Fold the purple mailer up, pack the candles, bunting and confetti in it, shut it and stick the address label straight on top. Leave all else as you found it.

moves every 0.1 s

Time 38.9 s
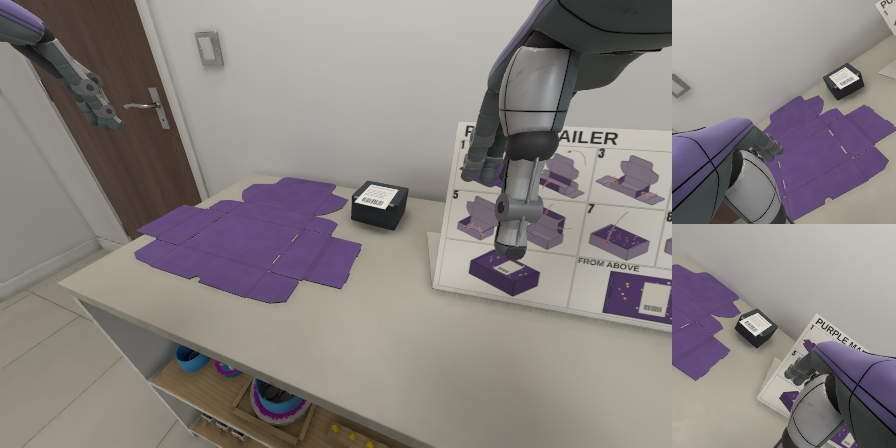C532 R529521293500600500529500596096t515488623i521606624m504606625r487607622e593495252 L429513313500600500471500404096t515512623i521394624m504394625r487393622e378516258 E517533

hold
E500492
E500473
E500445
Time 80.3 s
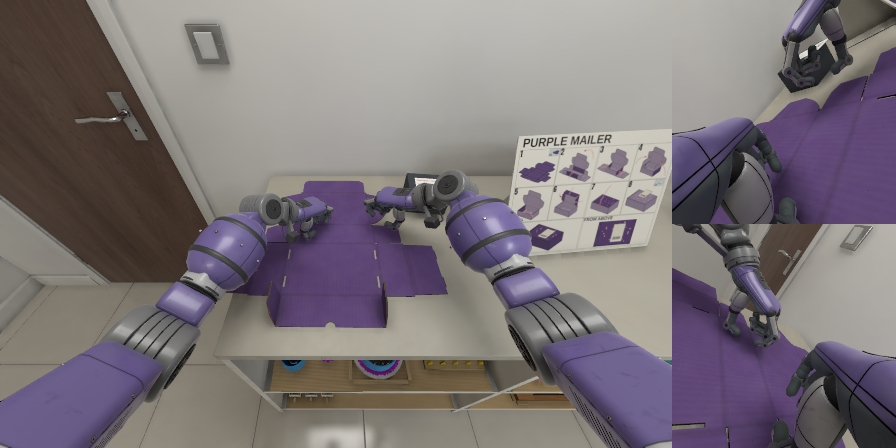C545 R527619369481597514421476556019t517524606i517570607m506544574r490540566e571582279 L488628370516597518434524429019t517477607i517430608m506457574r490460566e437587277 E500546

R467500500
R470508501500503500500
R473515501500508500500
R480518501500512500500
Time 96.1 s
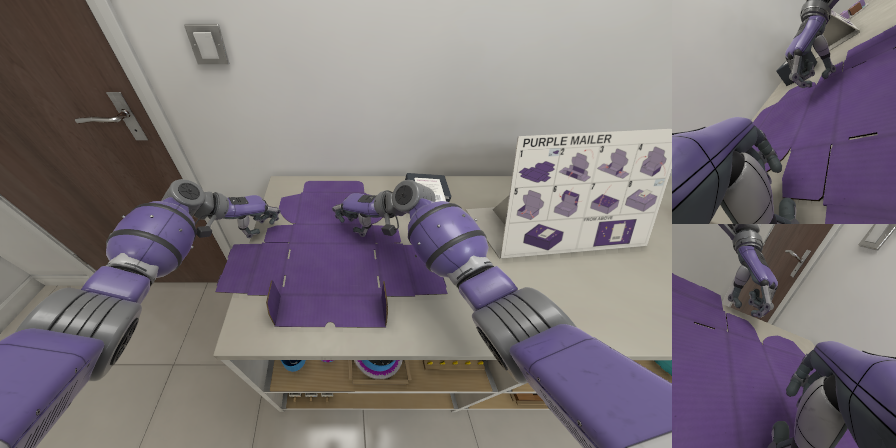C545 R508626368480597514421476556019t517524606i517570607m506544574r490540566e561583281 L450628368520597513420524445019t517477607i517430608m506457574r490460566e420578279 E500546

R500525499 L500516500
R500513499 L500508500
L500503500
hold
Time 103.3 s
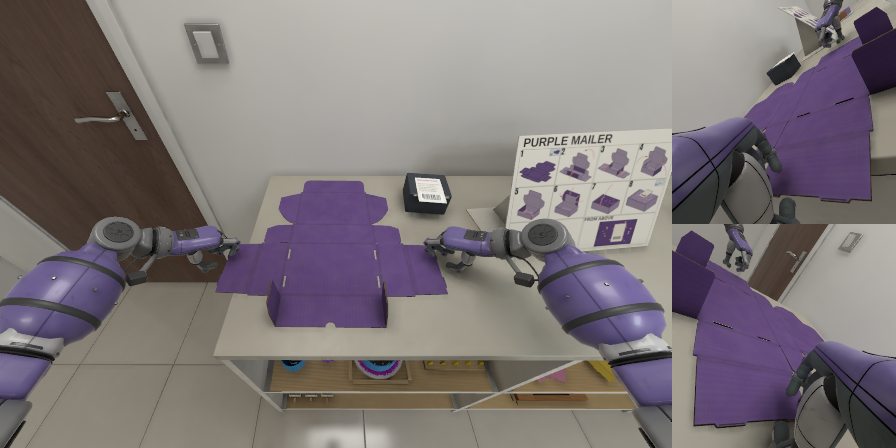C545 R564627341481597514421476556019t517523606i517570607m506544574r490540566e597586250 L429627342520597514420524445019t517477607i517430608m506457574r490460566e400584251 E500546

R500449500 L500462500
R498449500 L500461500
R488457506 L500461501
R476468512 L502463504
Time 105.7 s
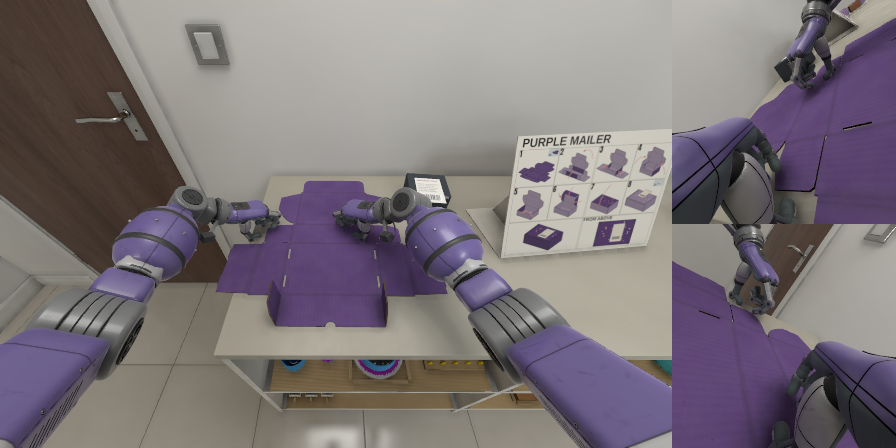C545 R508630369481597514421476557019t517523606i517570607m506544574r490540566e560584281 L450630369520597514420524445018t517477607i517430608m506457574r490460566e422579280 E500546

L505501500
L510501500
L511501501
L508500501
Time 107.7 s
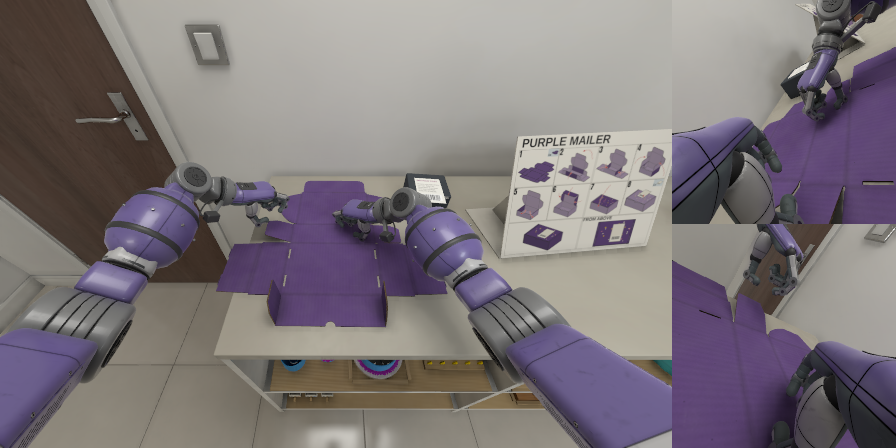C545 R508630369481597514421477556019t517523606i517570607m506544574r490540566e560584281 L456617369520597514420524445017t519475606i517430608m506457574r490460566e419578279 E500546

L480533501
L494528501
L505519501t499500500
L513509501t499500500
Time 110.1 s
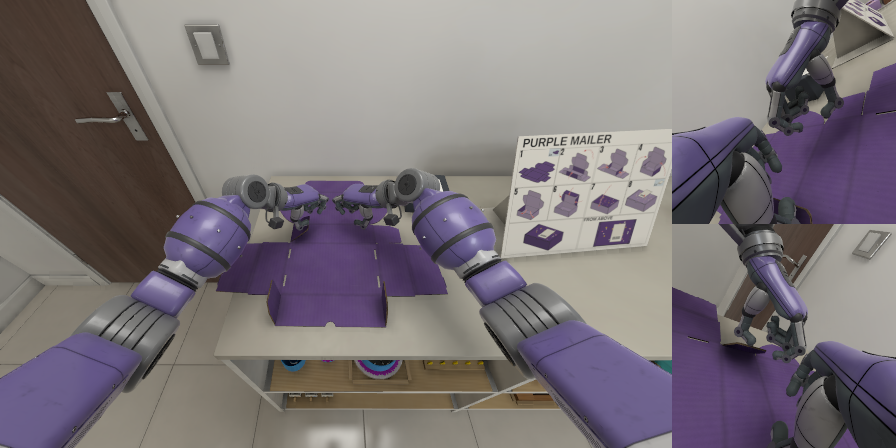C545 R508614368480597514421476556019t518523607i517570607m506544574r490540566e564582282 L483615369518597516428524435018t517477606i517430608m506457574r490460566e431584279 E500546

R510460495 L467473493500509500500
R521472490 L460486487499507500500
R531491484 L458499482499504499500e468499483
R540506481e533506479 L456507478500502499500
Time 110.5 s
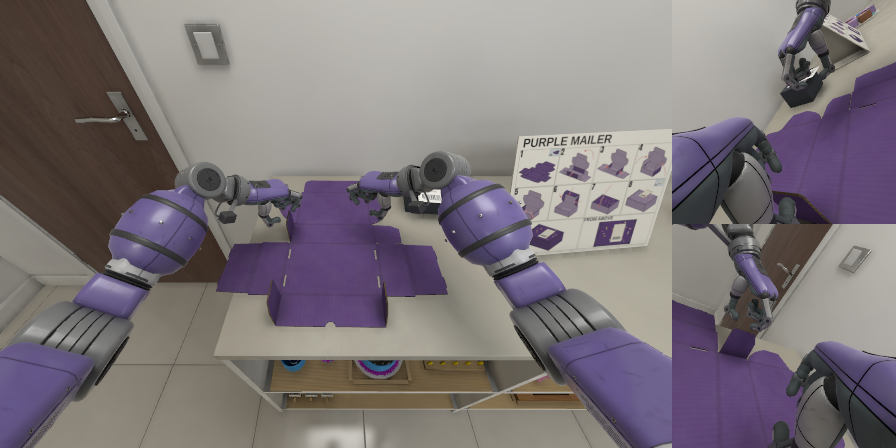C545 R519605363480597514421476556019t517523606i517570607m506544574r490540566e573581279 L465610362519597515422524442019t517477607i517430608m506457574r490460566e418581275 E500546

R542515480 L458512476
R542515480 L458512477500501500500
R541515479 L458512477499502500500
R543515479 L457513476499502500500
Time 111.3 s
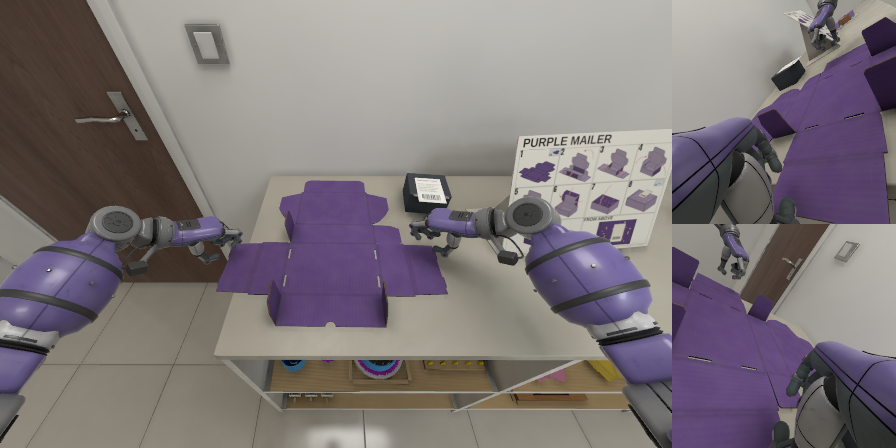C545 R554617346480597515421475556019t517523606i517570607m506544574r490540566e596583256 L432621344520597515421525445019t517477607i517430608m506457574r490460566e399582253 E500546

R532524485 L489528494
R520529490 L498522499
R510528495 L500513500
R503523499
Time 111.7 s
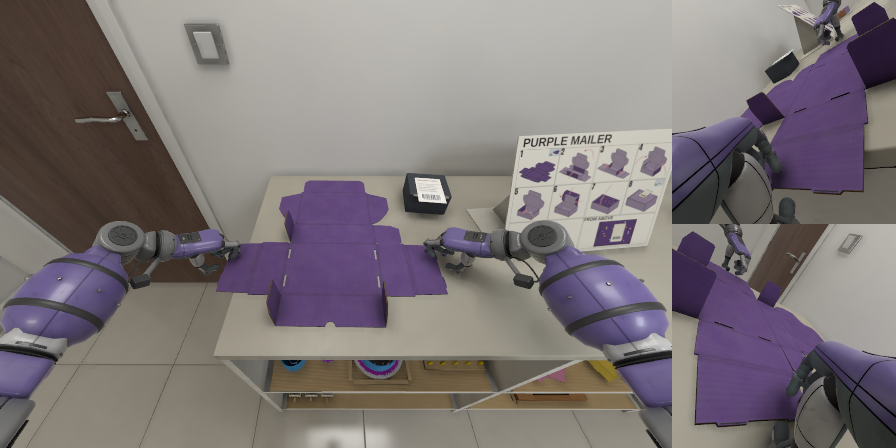C545 R564629341480597514421475556019t517523606i517570607m506544574r490540566e598585250 L429631342520597514420524445019t517477607i517430608m506457574r490460566e400584252 E500546

R500513500 L500501500500500500500
hold
hold
hold
hold
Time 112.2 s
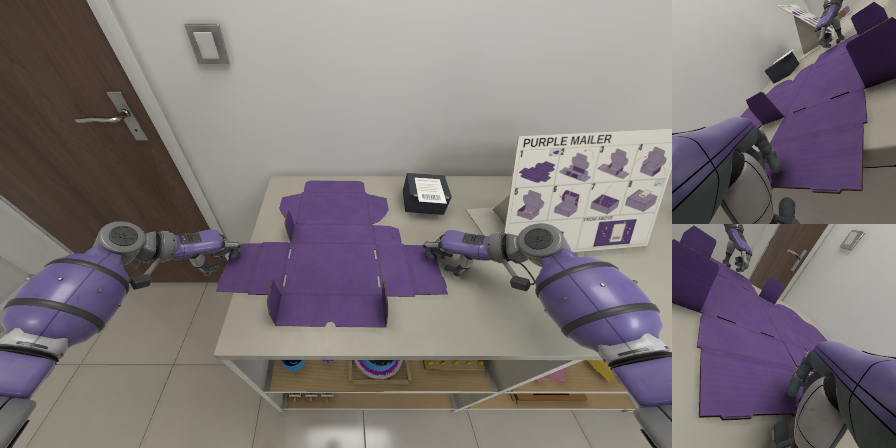C545 R564630341481597514421476556019t517523606i517570607m506544574r490540566e597585250 L429631342520597514420524445019t517477607i517430608m506457574r490460566e401584252 E500546

R499487500 L500478500
R500470500t500500501 L500456500
R500459500 L499447500
R500459500 L502449501
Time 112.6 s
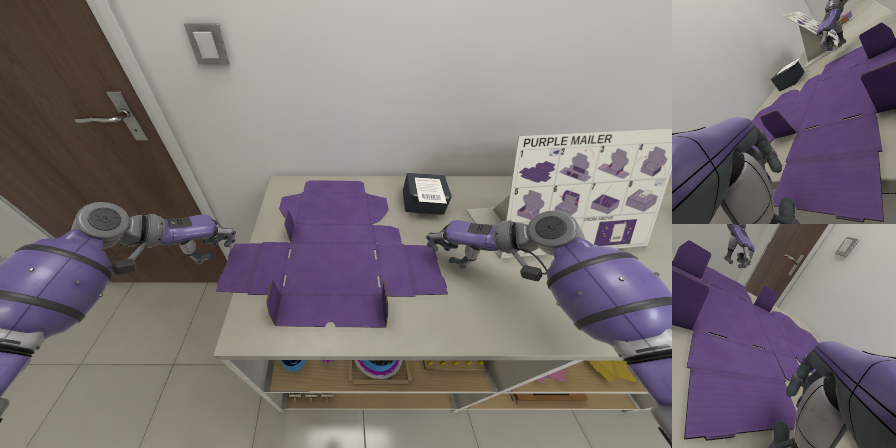C545 R564619341481597514421476556019t517523607i517570607m506544574r490540566e600582250 L429615342520597514420524445019t517477607i517430608m506457574r490460566e396579252 E500546

R499461501 L512458506
R497462503 L524467511
R491471512 L536482517
R484481522 L544495520
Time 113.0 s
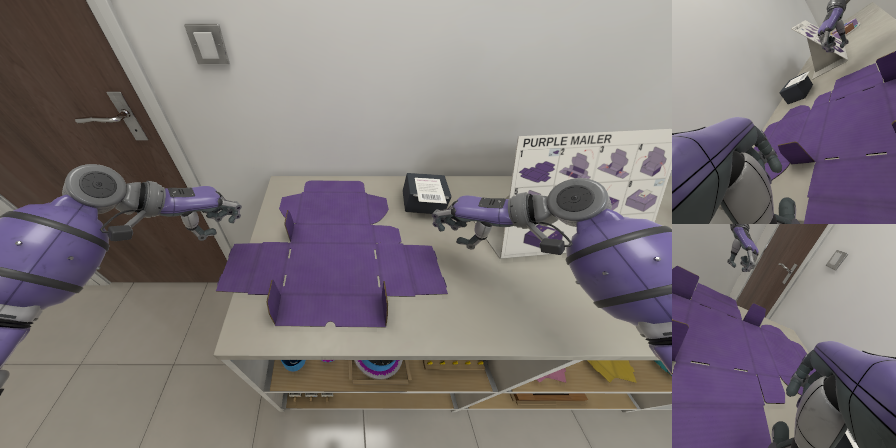C545 R562604343480597514421476556019t517523607i517570607m506544574r490540566e603577254 L438601346520597514420524445019t517477607i517430608m506457574r490460566e397576259 E500546

R479491529 L547500523
R477498531 L546500523
R476500532 L547500522
R477501531 L546500521
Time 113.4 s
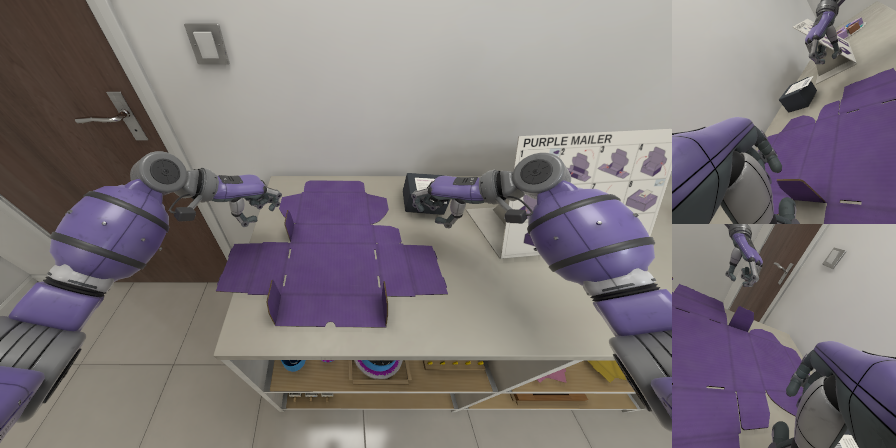C545 R553601356480597514421476556019t517523607i517570607m506544574r490540566e594576268 L459601356520597513420524445019t517477607i517430608m506457574r490460566e409578271 E500546

R478505530 L547500521
R480512527 L547501522
R487524517 L544506521
R495534507 L538515518
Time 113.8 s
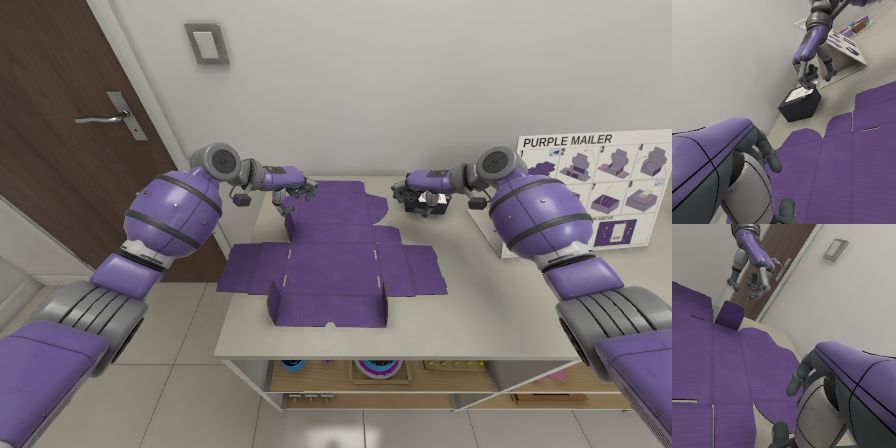C545 R545607367480597513421476556019t517523607i517570607m506544574r490540566e584576277 L480602365520597513420524445019t517477607i517430608m506457574r490460566e424577281 E500546

R499539502 L524531511
R500538500 L508544504501500500500
R500533499 L500548500
R499529499 L499545499
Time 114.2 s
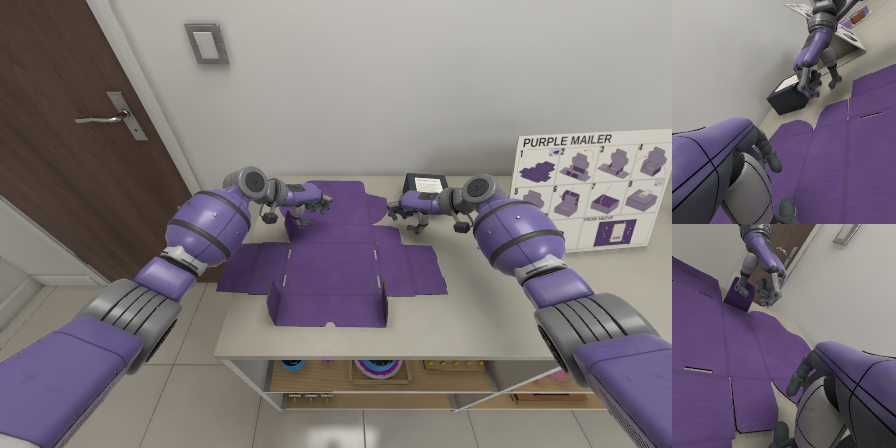C545 R544623368480597514421476556019t517523607i517570607m506544574r490540566e579579277 L486619368520597513420524445019t517477607i517430608m506457574r490460566e432581282 E500546

R500523500500501500500 L499534500
R500517500 L500526500
R500509500 L500514500
hold
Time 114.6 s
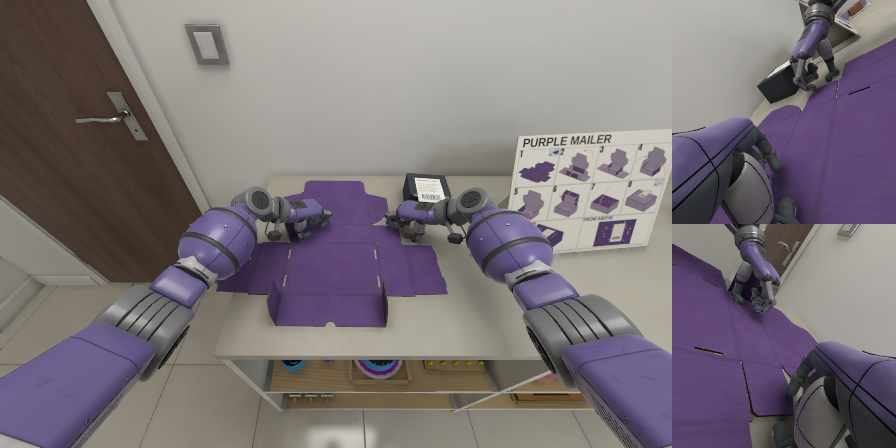C545 R544630368480597514422475557019t517524607i517570607m506544574r490540566e576581278 L486630369520597514420524445018t517477606i517430608m506457574r490460566e435583281 E500546

Rt500500499
hold
Lt501500500
R495503500
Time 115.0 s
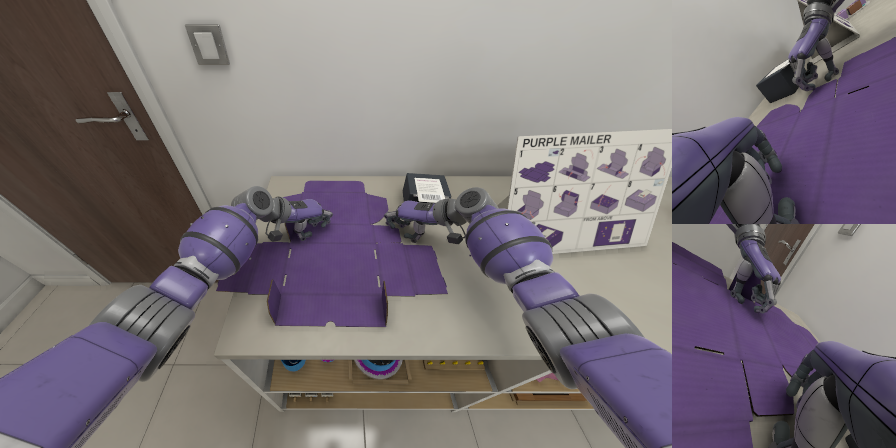C545 R544630368481597514421476557019t517524606i517570607m506544574r490540566e576581278 L486630369519597514420524445018t516477606i517430608m506457574r490460566e435583282 E500546

R490502500t501499500
R489502500
R492502500t501499501
R495501500
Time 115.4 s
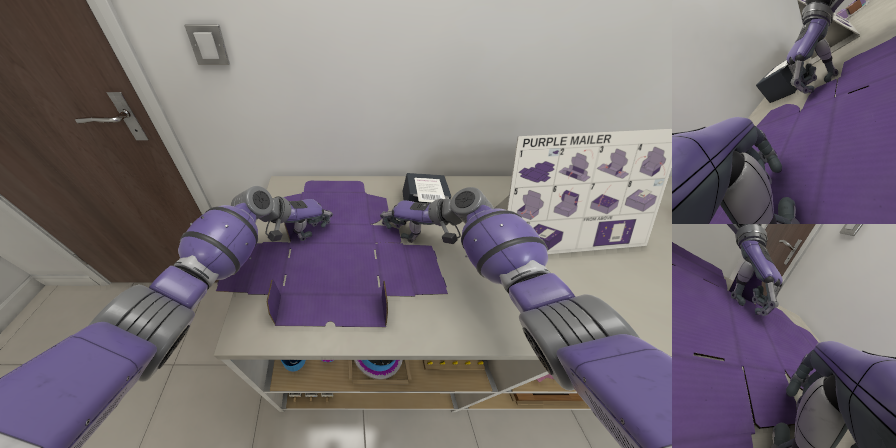C545 R541630368481597514421476557020t516522606i517570607m506544574r490540566e575581278 L486630369519597514420523445018t516477606i517430608m506457574r490460566e435583282 E500546

R496500500t502501500
R496498500 Lt501500500
R496495500
R495492500t504502499
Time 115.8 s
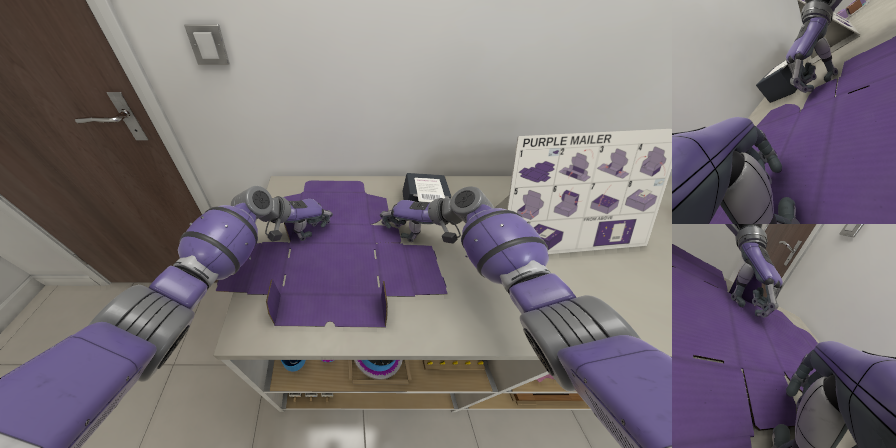C545 R541630368481597514421476557021t515522607i517570607m506544574r490540566e576581277 L486630369519597513420523445018t517477606i517430608m506457574r490460566e435582281 E500546

R493489500t504503499
R491486501
R490483501
R487481501t504504499 Lt502500500
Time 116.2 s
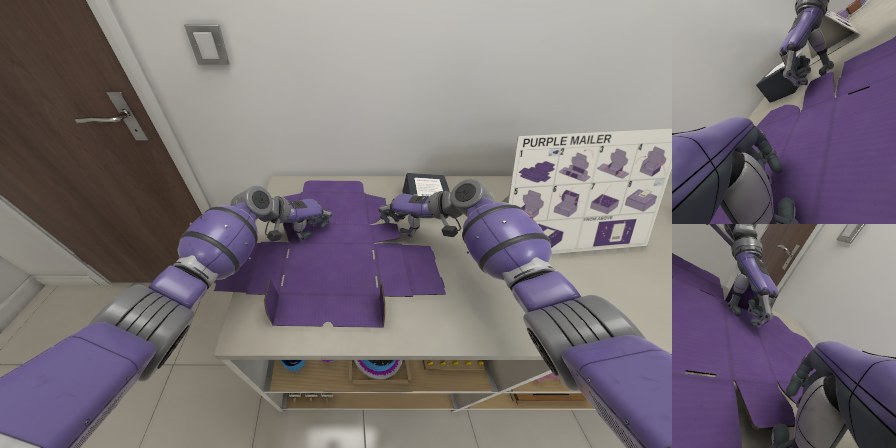C545 R539623368480597514421476557021t516521607i517570607m506544574r490540566e577581277 L485630369519597514420523445018t516477606i517430608m506457574r490460566e435582281 E500546

R484482500
R480484500
R479487500t503504499
R491489500t503504500
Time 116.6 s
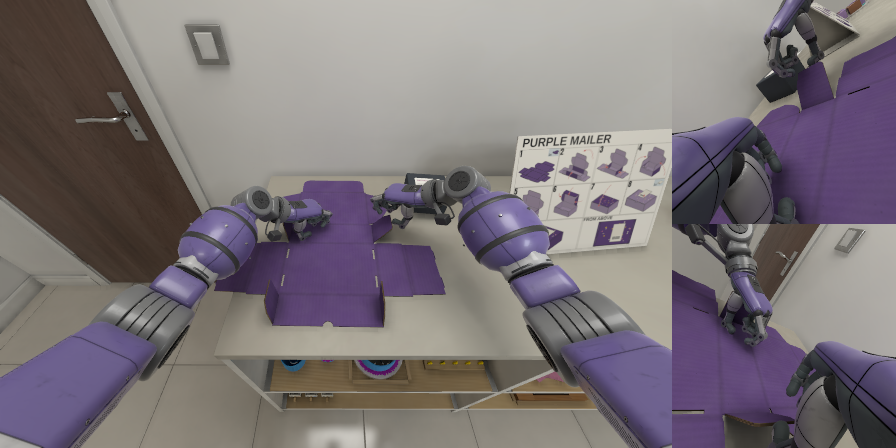C545 R532615368480597514421476557018t518524605i517570607m506544574r490540566e576580279 L485630369519597514420523445018t516477606i517430608m506457574r490460566e435582282 E500546

R507492500
R523507500t500499501 Lt502501500
R529525500t498498501
R520532500t497497501
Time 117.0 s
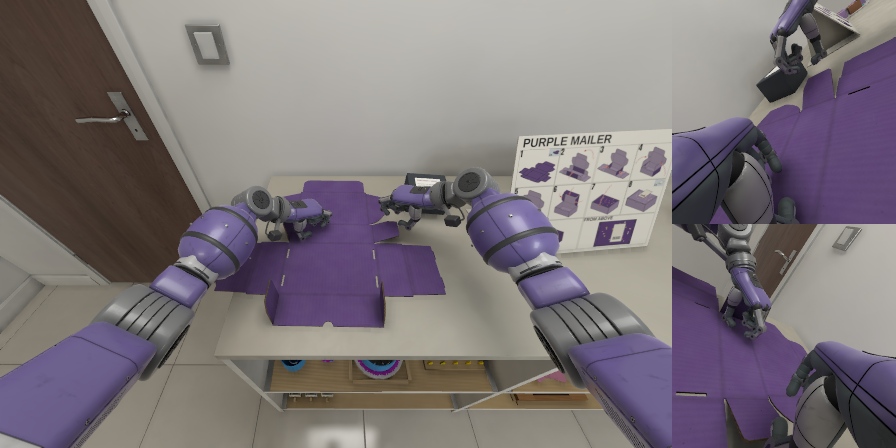C545 R538617368480597514421476557017t520526606i517570607m506544574r490540566e578580277 L486630369519597514420523445018t517477606i517430608m506457574r490460566e435582282 E500546

R506528500
R494519501
R487509501
R484498502 Lt503500501
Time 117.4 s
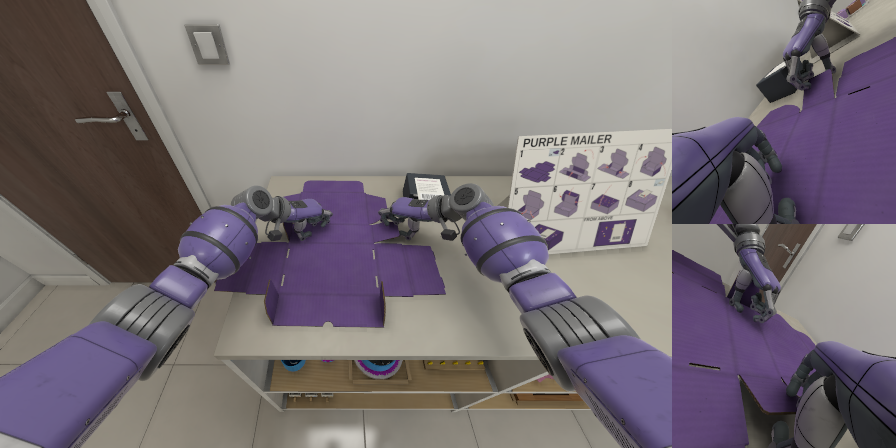C545 R540627368480597514421476557019t517523606i517570607m506544574r490540566e575581277 L486630369519597514420523445019t517477606i517430608m506457574r490460566e435582282 E500546

R482490503
R480483503e499496504
R478479501
R474482501
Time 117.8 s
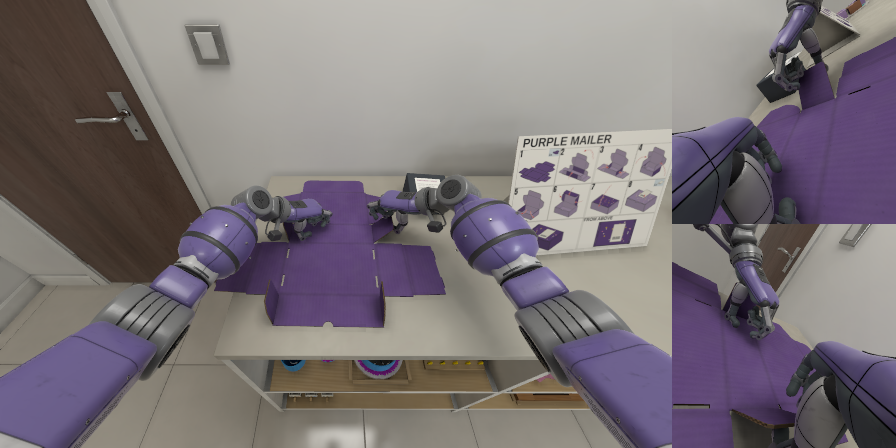C545 R530621369480597514421476557019t517523607i517570607m506544574r490540566e574581279 L486630369519597514420524445019t517477606i517430608m506457574r490460566e435582282 E500546

R469488501 Lt502499500
R467497501
R467505501500501500500
R470514501500506500500t503504497m501498499
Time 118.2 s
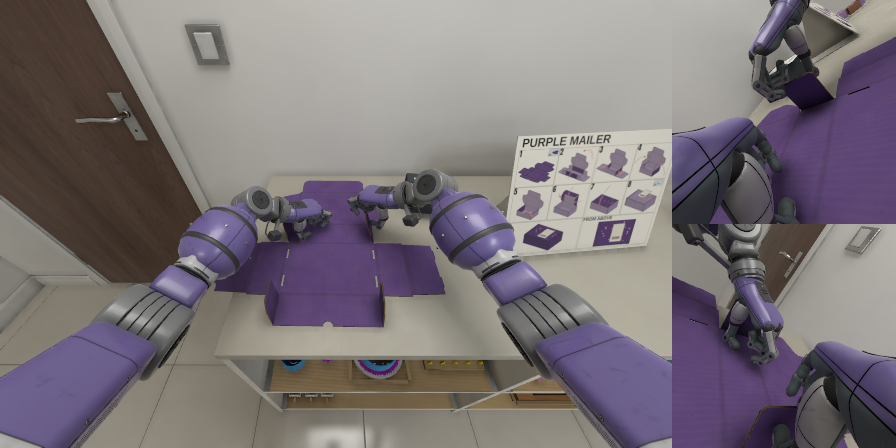C545 R516619369481597514421476557020t516522607i517571607m506544574r490540566e568581281 L485630369519597514420524445018t517477606i517430608m506457574r490460566e435582282 E500546

R477517502500511501500
R484518501500512501500
R490518501500511500500t501501500
R495514502501509500500m500501500
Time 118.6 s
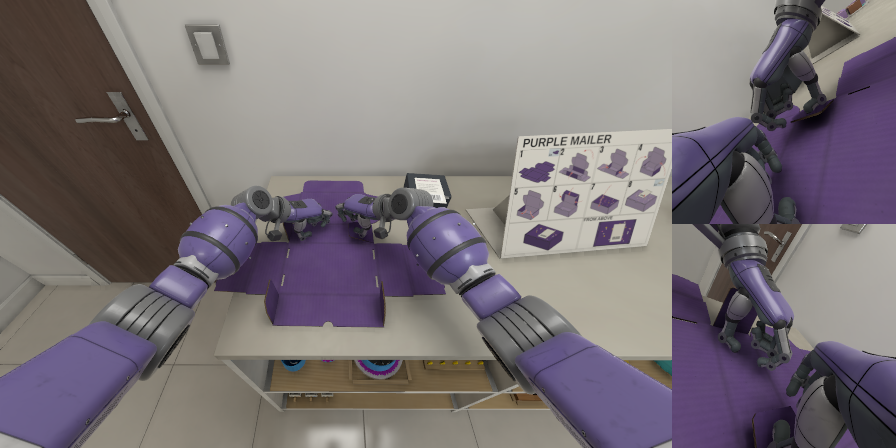C545 R509626370483597517432476569018t517524605i517571607m507543574r490540566e563586278 L486630369519597514420523445018t517477606i517430608m506457574r490460566e435582282 E500546

R497510501501506500500
R499505500
R500501500t501499501 L501501499
R500488499499497500500 L501483499
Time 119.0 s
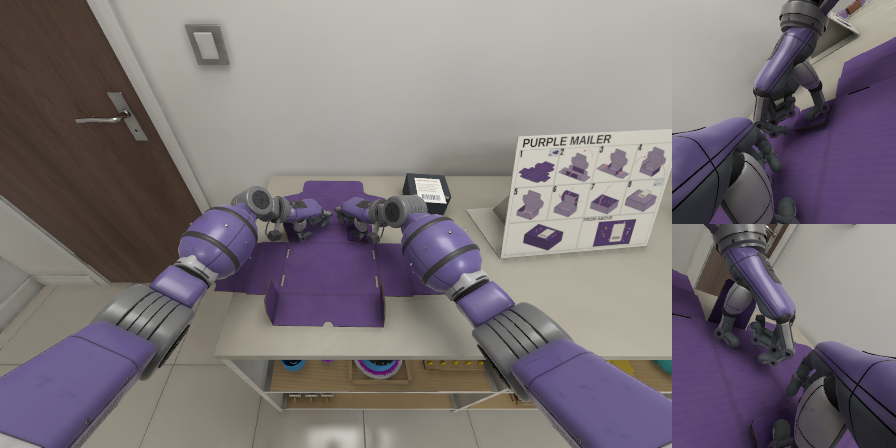C545 R508628370484597519436475573018t517525605i517571607m507544574r490540566e562587277 L486630369519597513420523445018t517477606i517430608m506457574r490460566e435582282 E500546

R502473497500494500500t501499501 L501462499
R511461497500492500500t500499501 L500450500t499500500
R522461497500490500500t499500500 L498452498
R533472493500491500500 L489460495e481489502
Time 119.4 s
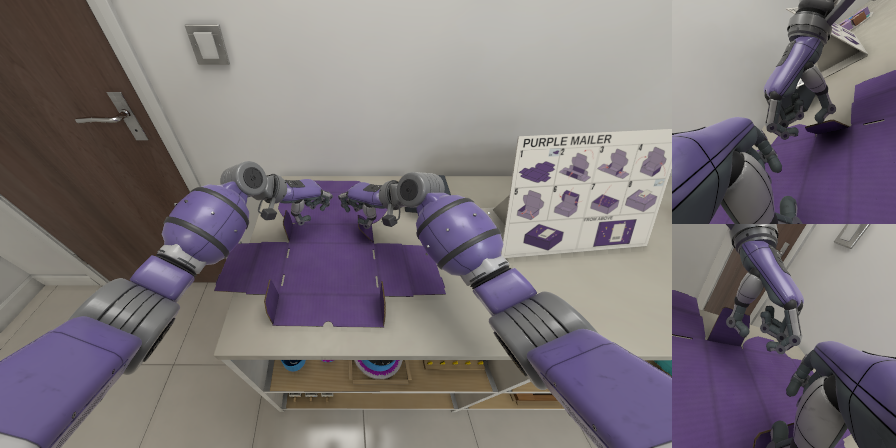C545 R513613369482597517428476565019t518523607i517570607m507544574r490540566e568583279 L485611368520597514420524445018t518476606i517430608m506457574r490460566e430579282 E500546

R540487487499494500500t499500500 L479472491
R542499481499496500500 L468491485
R543507477500497500500 L461507481
R541511475 L458514481
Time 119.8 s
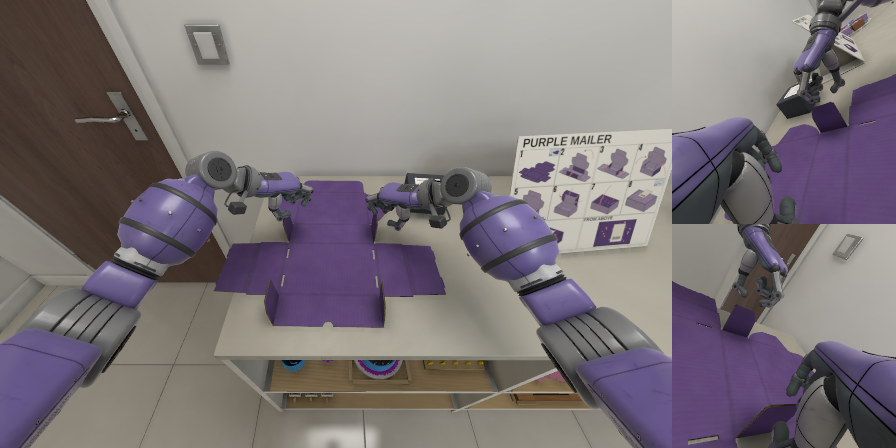C545 R531611360481597515423476559019t517523606i517570607m507544574r490540566e582583272 L472605362520597514420524445018t517476606i517430608m506457574r490460566e418579277 E500546

R542512476500499500500 L457515481
R543512476 L456516480
R542512476499498500500 L458515481
R541512476 L458515481
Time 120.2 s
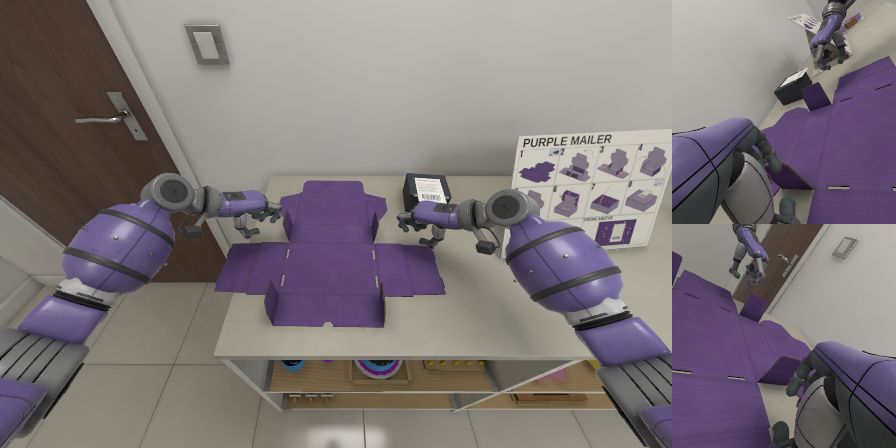C545 R550616350481597515422476558019t517523606i517570607m507544574r490540566e594583259 L453612354520597514420524445018t517476606i517430608m506457574r490460566e407581265 E500546

R540513477 L458515481
R531520481500499500500 L458515481
R522528487 L458517481
R511528494 L467523485
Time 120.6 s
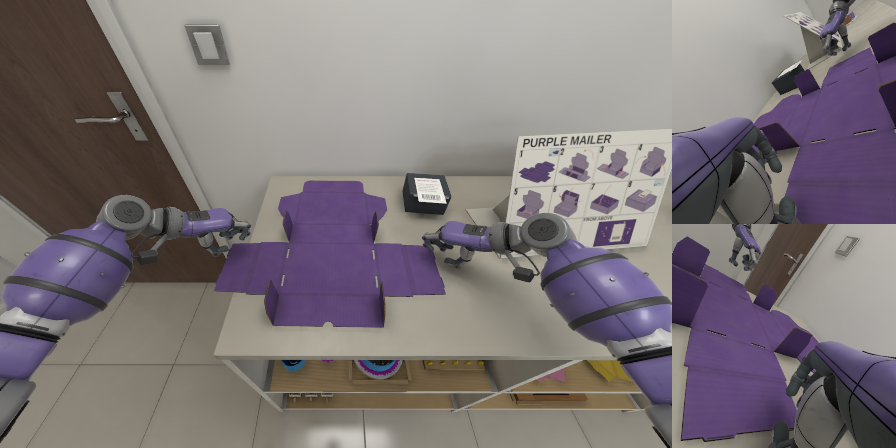C545 R563625341480597515421475557019t517523606i517570607m507544574r490540566e599584250 L435619345520597514420525445018t517476606i517430608m506457574r490460566e399581255 E500546

R504523498 L478529491
R500513500 L490528496
L498522499
L501513500
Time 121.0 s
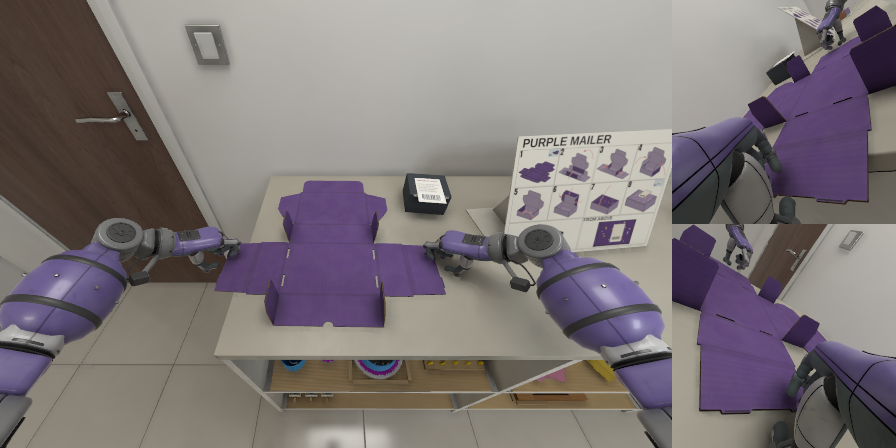C545 R565630341481597515421476557019t517523606i517570607m507544574r490540566e598585250 L429629343520597514420525445018t517476606i517430608m506457574r490460566e400583253 E500546

hold
hold
hold
R496490500 L499500501502501497500t499505500i499495500
